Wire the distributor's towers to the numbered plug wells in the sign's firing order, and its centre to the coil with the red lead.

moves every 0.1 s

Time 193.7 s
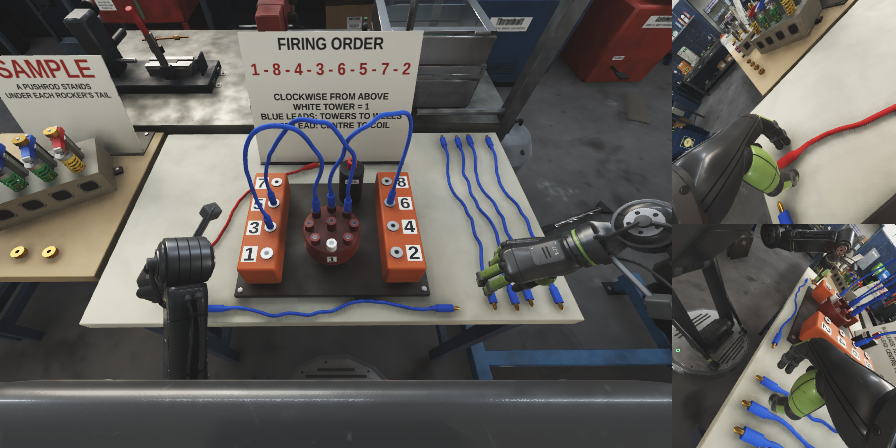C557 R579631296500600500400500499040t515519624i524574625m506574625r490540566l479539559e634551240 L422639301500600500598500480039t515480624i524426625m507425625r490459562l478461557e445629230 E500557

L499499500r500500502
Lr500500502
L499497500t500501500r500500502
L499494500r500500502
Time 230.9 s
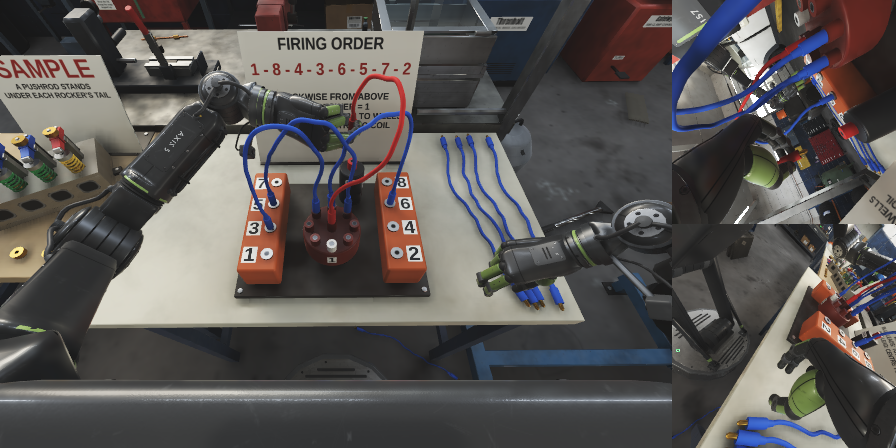C557 R579631296500600500400500499040t515519624i524574625m506574625r490540566l479539559e634551239 L507587358584522549449500586008t515468624i524445625m507445625r490458556l478458551e413591297 E500557

L503522499
L502520499502500499500
L501518498
L500516498
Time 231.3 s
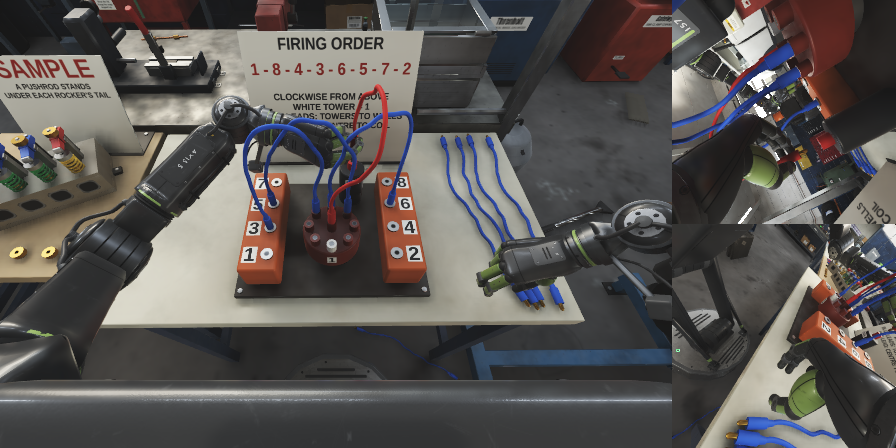C557 R579631296500600500400500499040t515519624i524574625m506574625r490540566l479539559e634551239 L508597357584520550449499586008t515468624i525445625m507445625r490457556l478458551e415595295 E500557

L499511499
L499509499
L499507499
L499506499
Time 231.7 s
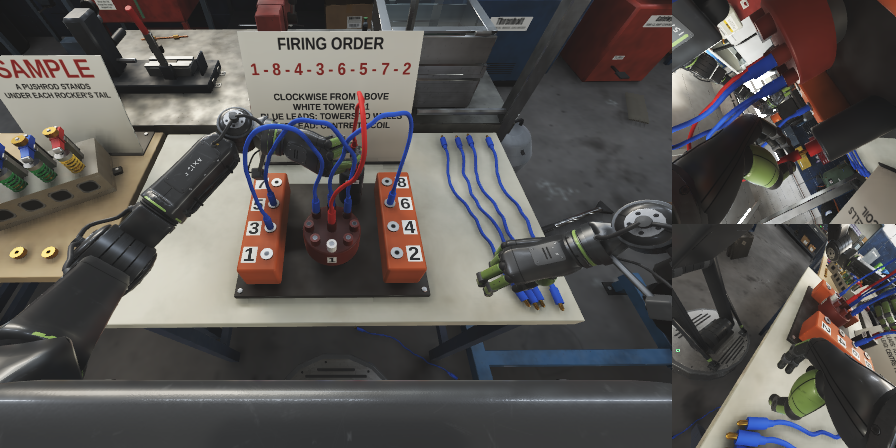C557 R579631296500600500400500499040t515519624i524574625m506574625r490540566l479539559e634551239 L508601357584520550449499586008t516468624i525445625m507445625r490457556l478458551e416597294 E500557

L498506501
L497508502
L497507502
hold
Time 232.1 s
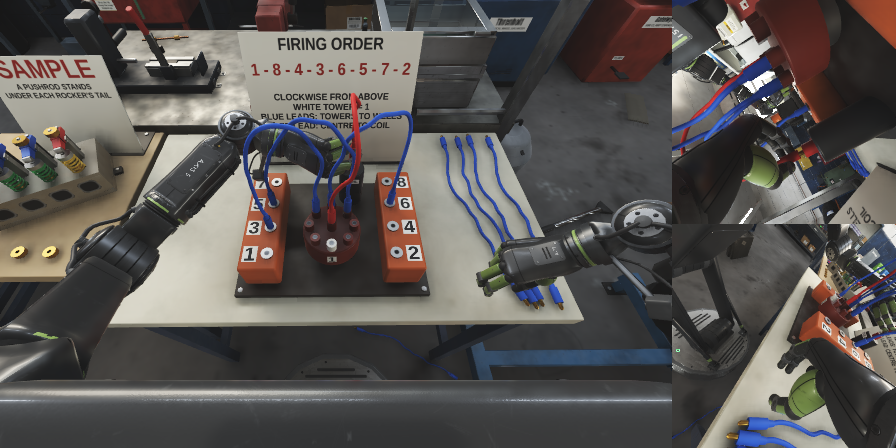C557 R579631296500600500400500499040t515519624i524574625m506574625r490540566l479539559e634551240 L508603359585519550450498586008t515468624i524445625m506445625r490457556l478458551e417597295 E500557

hold
hold
hold
hold
L497507502
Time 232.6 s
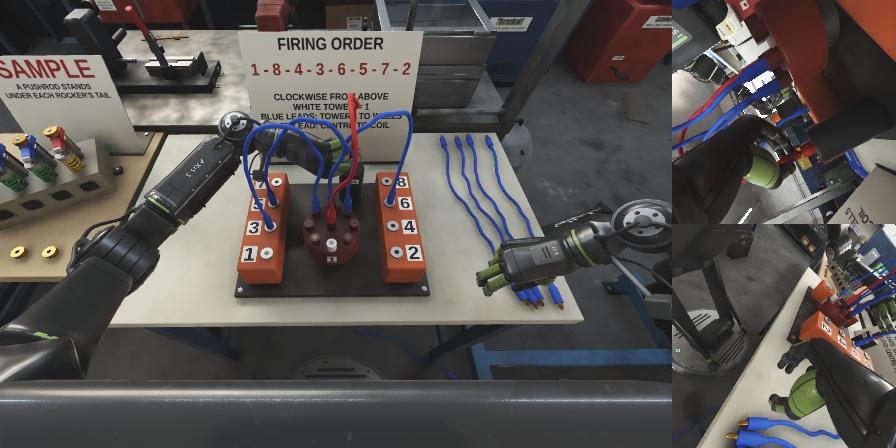C557 R579631296500600500400500499040t515519624i524574625m506574625r490540566l479539559e634551240 L508603358585519549450499586008t515468624i524445625m506445625r490457556l478458551e417598294 E500557

L496510503
L496513504
L495516505
L494519506t507455474i494524488m498522487
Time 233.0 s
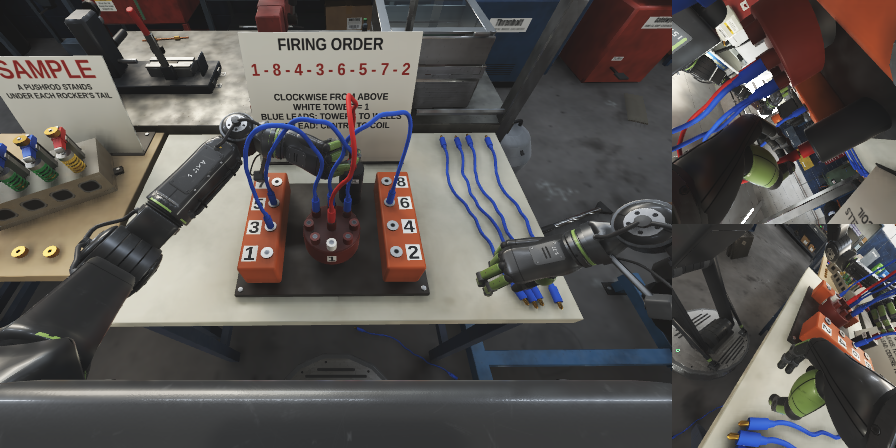C557 R579631297500600500400500499040t515519624i524574625m506574625r490540566l479539559e634551241 L508604359585517549450499587008t514467624i524445625m506445624r490457556l478458551e418598295 E500557

L494521507
L494520508
L493516508
L494516508
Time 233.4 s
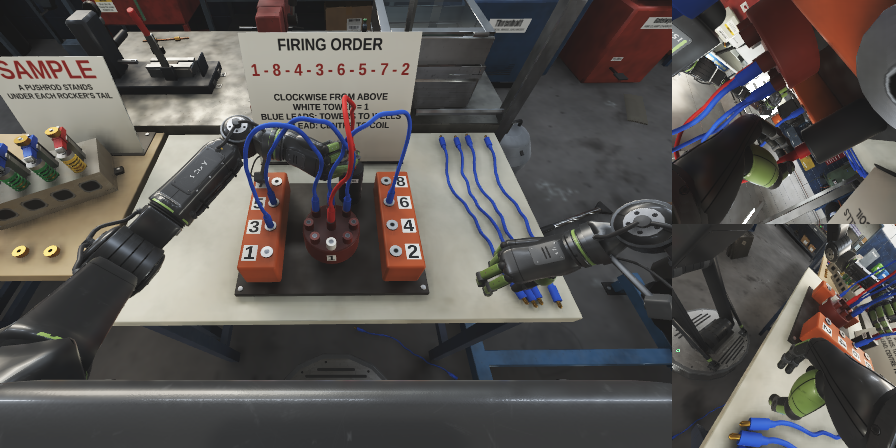C557 R579631297500600500400500499040t515519624i524574625m506574625r490540566l479539559e634551242 L507605360586517549451499587008t514466623i524444626m506444625r490457556l478458551e418598296 E500557

L495516507498498504500
L495516505
L496516504500498502500
L497511503
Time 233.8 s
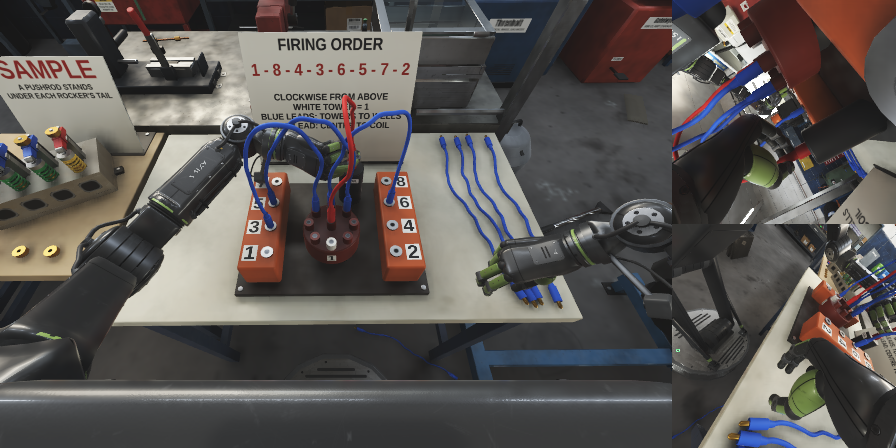C557 R579631297500600500400500499040t515519624i524574625m506574625r490540566l479539559e634551242 L508605360585517549450499587008t514467623i524444626m506444625r490457556l478458551e418598296 E500557

L497505502
L498500501
L500495500
L500495500
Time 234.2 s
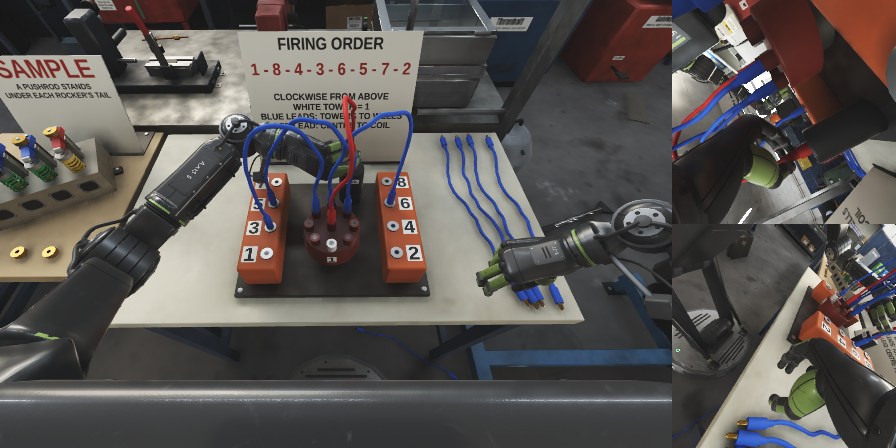C557 R579631296500600500400500499040t515519624i524574625m506574625r490540566l479539559e634551240 L508604358585519550450499586008t516467624i524444626m507444625r490457556l478458551e417598294 E500557

hold
hold
R502500505 L499497500t503465483i495519491m498518490
R505502513 L499498500t501487496i498507498m499506497
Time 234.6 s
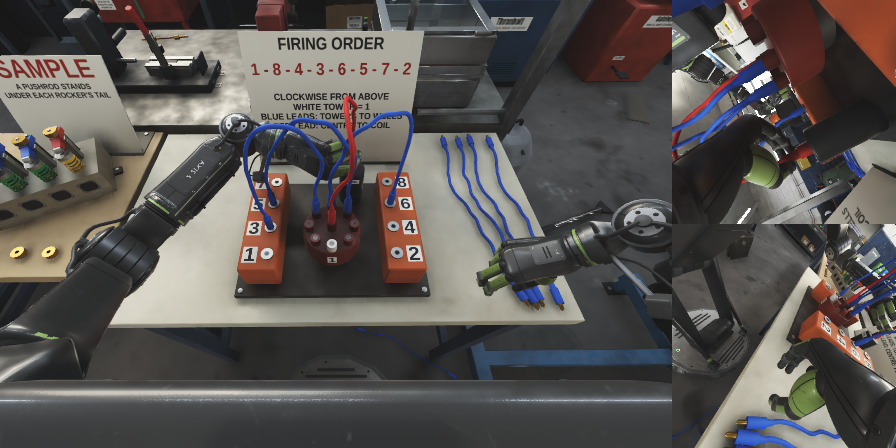C557 R579631297500600500400500499040t515519624i524574625m506574625r490540566l479539559e634551240 L508604358584520550449498586008t516467624i524444626m507444625r490457556l478458551e417598294 E500557

R508503521 Lt500501500i501499500m500499500
R510504526 L498497499t500503500i502497500m500497500
R509503523 L497497498t500505500i501495500m500495500
R507503517500500500500 L495496497499500500500t499515500i500483499m500482499r500502504l501502502
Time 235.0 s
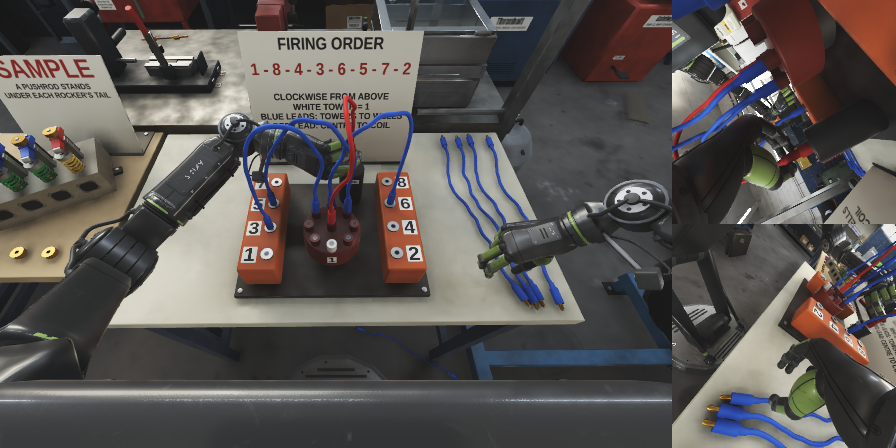C557 R583633307500600500400500499040t515519624i524574625m506574625r490540566l479539559e633555247 L508604358584519550449498586015t516470624i525440626m507441625r490457556l478458551e416598293 E500557

R503508508 L488492494496502501500t499513500i499483499m500482499r500501504l500501503
R500512501 L480488492493504503500t499508500i499488499m500488500r500502507l501502506
R499512498 L472484492490505504500i499497500l500501505
R499509499 L468481494488505505500t500499500r500500504l500501502
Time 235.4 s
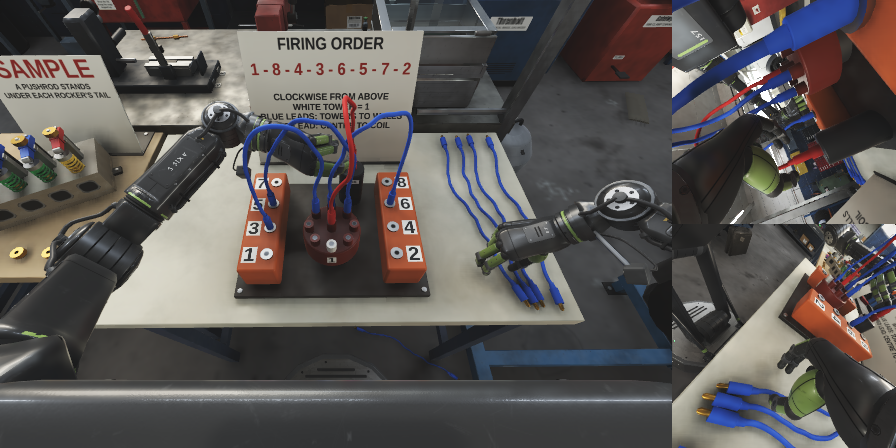C557 R585638309500600500400500499040t515519624i524574625m506574625r490540566l479539559e633558250 L500600355586527544453505588042t515482624i524425625m507425625r490459562l479460556e411594294 E500557

R498505499 L466480499486506507500m500501500r500500502l500500502
R496502499 L467481503485506508500r500500502
R492500497 L468482505485505508500
R487499495 L469484506486504508500r500500502l500500501
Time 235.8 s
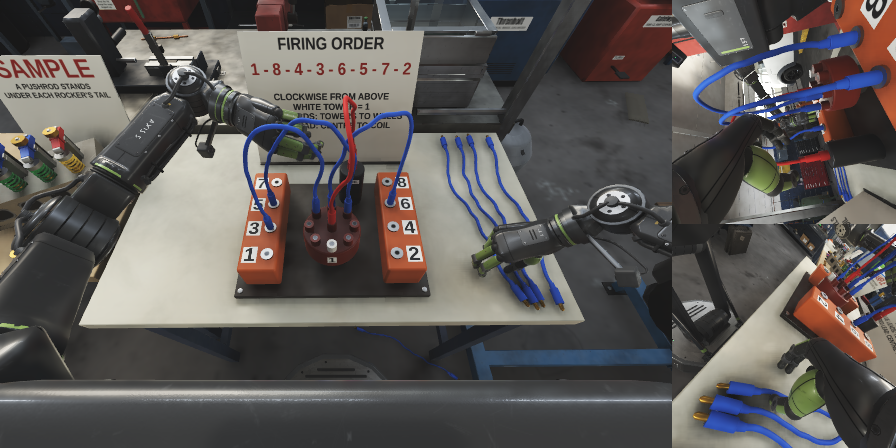C557 R584640309500600500400500499040t515519624i524574625m506574625r490540566l479539559e633558251 L487593356585543531458518589041t515481624i523426625m507425625r490459565l478460558e408583298 E500557

R485499494 L469485506486503509500
R483499493 L469486506486502510500l501500501
R486498494 L468487504487500511500
R490497496 L468490500487498511500
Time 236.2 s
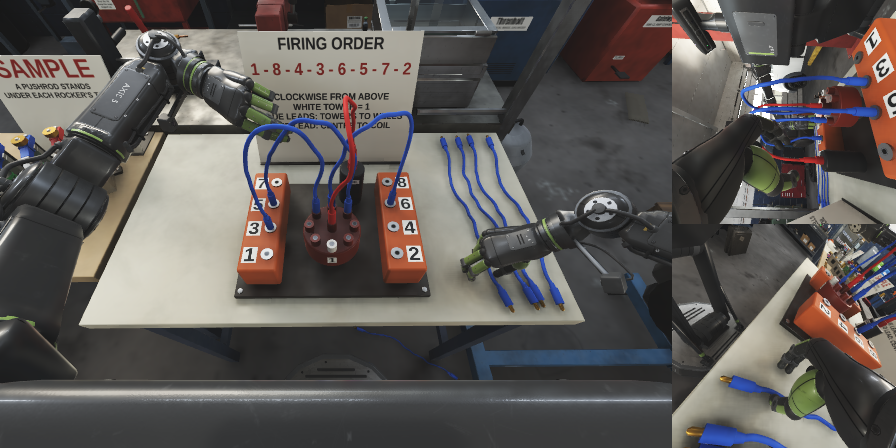C557 R577639307500600500400500499040t515519624i524574625m506574625r490540566l479539559e633559251 L472587358577561515457532584040t515481624i523426625m507425625r490459566l479461559e408573303 E500557

R496494497 L466492496488496511500
R500491497 L467495491490494511500
R503490495 L468498485491491511500
R505491494 L469500480492489511500
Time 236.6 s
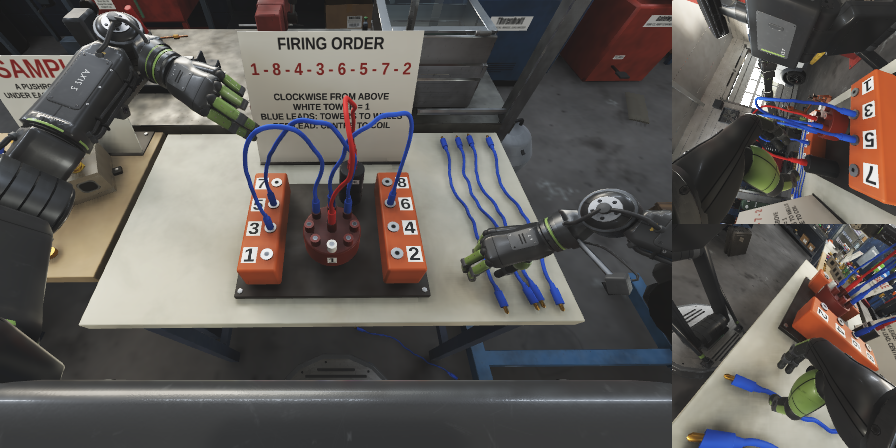C557 R577637305500600500400500499040t515519624i524574625m506574625r490540566l479539559e633557249 L457586355565575511444538574040t515481624i523426625m507425625r490459566l479460559e400569299 E500557

R509490491500498500500 L470503476493488510500
R513489489500496500500 L472505473494488509500
R515492488500491500500 L473505471495487508500
R515496488500487500500 L475506469495487508500
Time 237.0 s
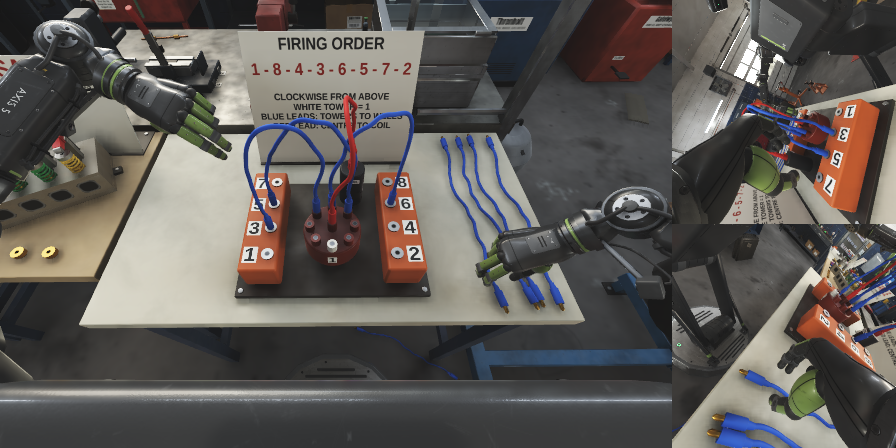C557 R582633302500600500400500491040t515519624i524574625m506574625r490540566l479539559e634554245 L444588344551585514426534558040t515481624i523426625m507425625r490459566l479460559e385568285 E500557

R512499490500488500500 L476508467495486508500
R509500492500492500500 L476509466496486507500
R504499495500496500500 L476509465496487507500
L476509464495487507500
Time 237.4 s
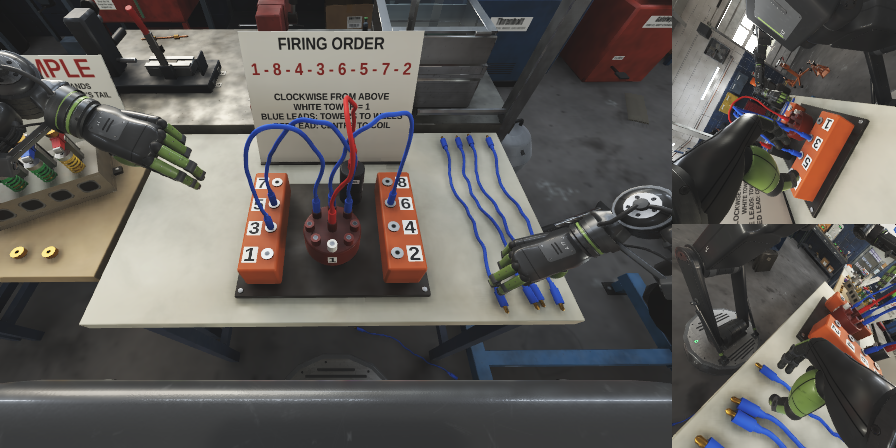C557 R586633299500600500402500479040t515519624i524574625m506574625r490540566l479539559e634554244 L435592331539591518413529541040t515481624i523426625m507425625r490459566l479460559e372564264 E500557

L477510464494488507500
L477511464494488507500
L477511464494488508500
L477511465493489509500
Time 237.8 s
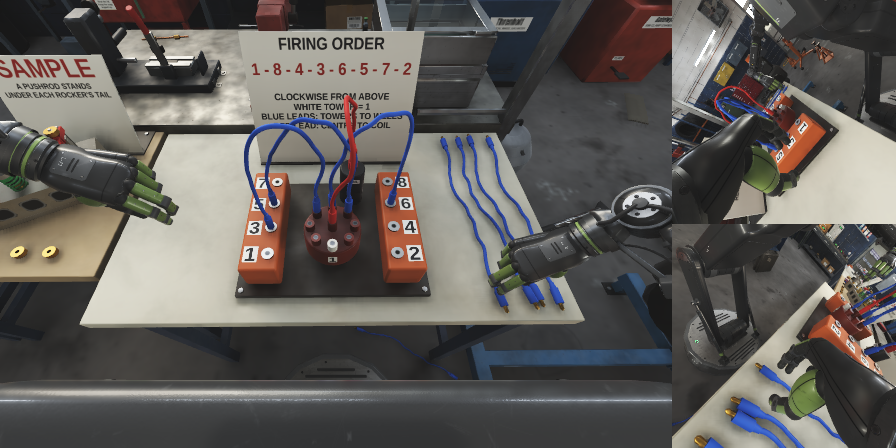C557 R586633299500600500402500479040t515519624i524574625m506574625r490540566l479539559e634554245 L423598314523596515404520519040t515481624i523426625m507425625r490459566l479460559e367553244 E500557

L477513467492490509500
L477514469492491509500
L480513474492492510500
L482513479493494509500
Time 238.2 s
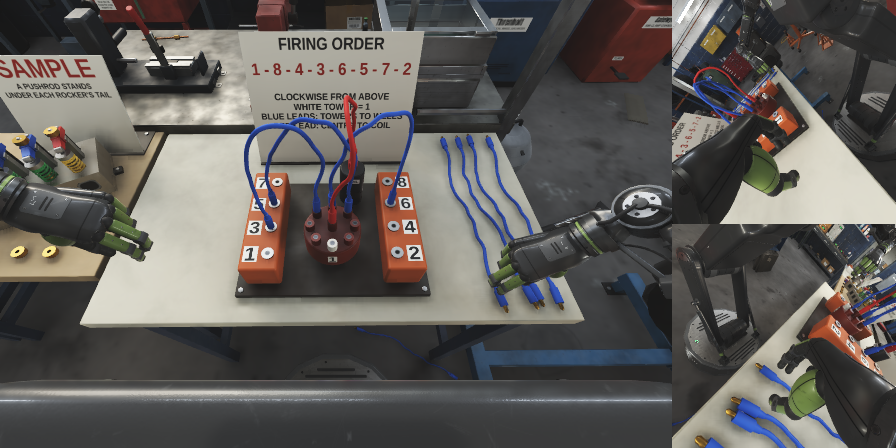C557 R586633299500600500402500479040t515519624i524574625m506574625r490540566l479539559e634554245 L413604301507600506400507503040t515481624i523426625m507425625r490459566l479460559e367542232 E500557

L486515485495496506500
L490516489496498504500
L494510494
hold
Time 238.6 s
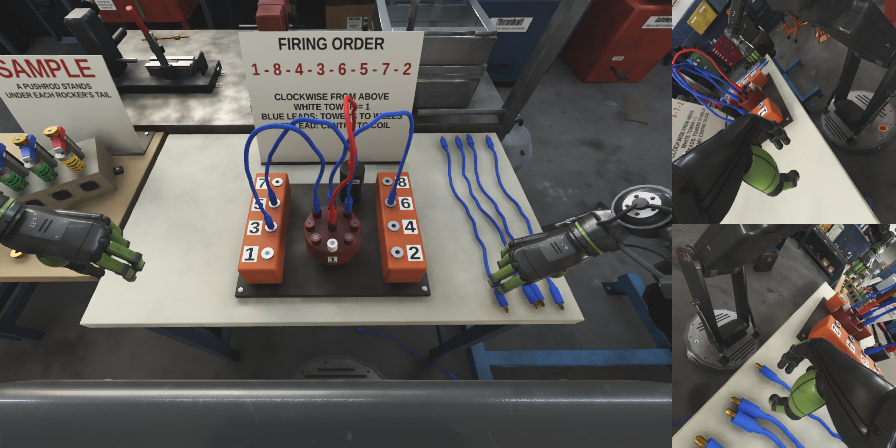C557 R586633299500600500402500479040t515519624i524574625m506574625r490540566l479539559e634554245 L408610295501600500400501499040t515481624i523426625m507425625r490459566l479460559e367540230 E500557

hold
hold
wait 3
R501500500 L502500501
hold
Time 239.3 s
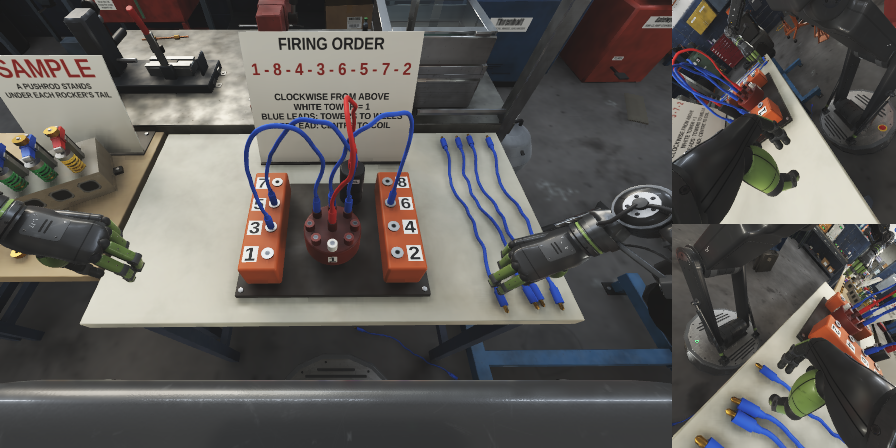C557 R586633299500600500402500479040t515519624i524574625m506574625r490540566l479539559e634554245 L408610296501600500400501499040t515481624i523426625m507425625r490459566l479460559e367540230 E500557

R501500500
hold
hold
R496504496500502500500t500505500i500495500m500495500
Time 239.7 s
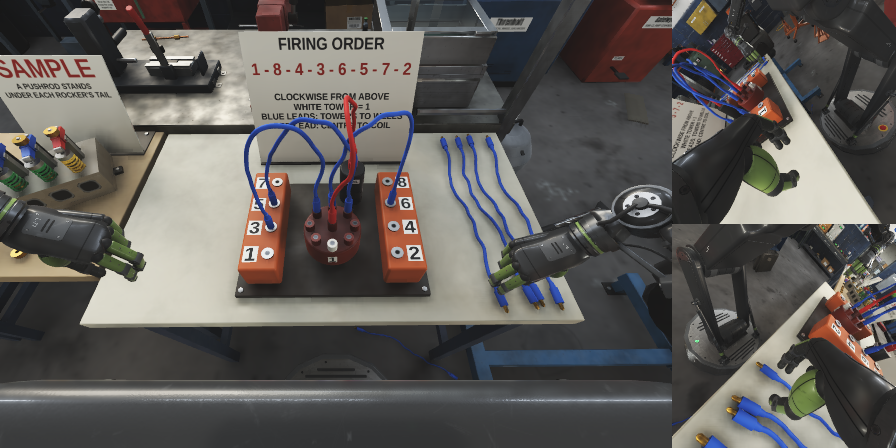C557 R586633299500600500402500479040t515519624i524574625m506574625r490540566l479539559e634554245 L408610296501600500400501499040t515481624i523426625m507425625r490459566l479460559e367540230 E500557

R492510492500505500500
R492512492500505500500i500495500m500495500
R494510494500504500500t500504500i500494500m500495500
R497508496i500495500m500495500
